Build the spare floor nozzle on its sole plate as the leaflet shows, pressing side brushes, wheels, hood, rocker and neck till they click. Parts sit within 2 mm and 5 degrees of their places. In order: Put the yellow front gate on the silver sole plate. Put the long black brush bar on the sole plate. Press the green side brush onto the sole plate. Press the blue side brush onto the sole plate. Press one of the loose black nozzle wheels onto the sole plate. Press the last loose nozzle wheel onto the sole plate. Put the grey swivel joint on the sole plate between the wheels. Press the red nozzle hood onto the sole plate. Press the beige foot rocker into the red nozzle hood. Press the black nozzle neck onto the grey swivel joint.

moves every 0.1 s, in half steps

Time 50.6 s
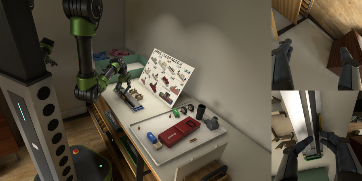C532 R477675526487599494414486451019t500482645i512518647m488517647e440619439 L329658575487588546447533422126t500575645i512426647m488426647e350616478

R545440472500532498500
R567452459499548496500
R588466448501560496500
R607482438499572494500t500499500
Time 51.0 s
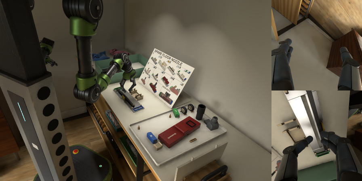C532 R487666520487599498405487472020t500481645i512518647m488518647e438619440 L329658575487588546447533422126t500575645i512426647m488426647e350616478

R620492430499582494500
R627496425497588492500
R629498425497590492500
R631498422497590492500
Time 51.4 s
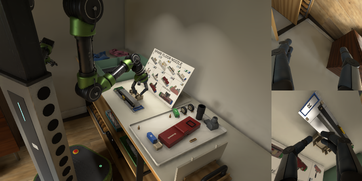C532 R504665510489599502401489513021t500480645i512518647m488518647e440620445 L329658575487588546447533422126t500575645i512426647m488426647e350616478

R631500422497590492500
R633500422495590493500
R633500422493590495500
R631498424493590495500
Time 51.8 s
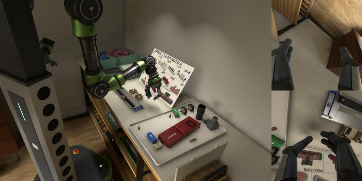C532 R529666496495600505424493565021t500480645i512518647m488518647e449620454 L329658575487588546447533422126t500575645i512426647m488426647e350616478

R628498427493588495500
R620496430493582495500
R609496435494574497500
R592498446494564499500
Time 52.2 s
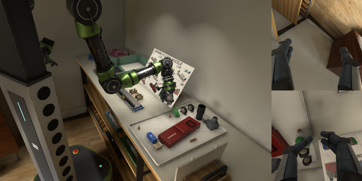C532 R550666484499600504462496592021t500480645i512518647m488518647e466617460 L329658575487588546447533422126t500575645i512426647m488426647e350616478

R577502456494554499500
R558504466496540499500
R541506474498530498500
R524508483498518498500
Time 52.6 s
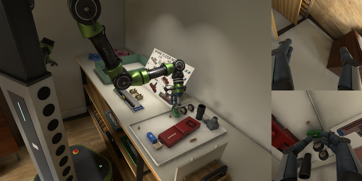C532 R561667478500600502488498599021t500480645i512518647m488518647e478612463 L329658575487588546447533422126t500575645i512426647m488426647e350616478

R511508492
R503508496
R500506498500502500500
hold
